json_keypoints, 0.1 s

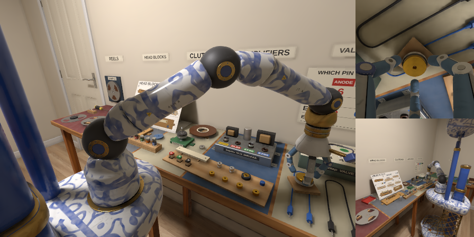R 452 -459 828, 0 0 -100, -55 83 0, 55, tips 0 -36 146, 30 18 146, -31 18 146. Base. Camera -157 -395 1220, 76 55 -35, 57 -82 -4
{"arm": {"points": [452.6, -458.6, 947.7, 473.1, -490.5, 827.8, 431.7, -427.8, 827.6], "thumb": [0.0, -35.7, 146.4], "index": [30.4, 17.5, 146.1], "middle": [-31.1, 18.0, 146.2]}, "base": [0.0, 0.0, 0.000]}

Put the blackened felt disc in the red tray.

{"arm": {"points": [452.9, -454.7, 976.3, 474.5, -490.0, 856.4, 430.7, -420.4, 856.2], "thumb": [0.0, -39.6, 146.4], "index": [34.4, 19.5, 146.1], "middle": [-34.1, 20.0, 146.2]}}
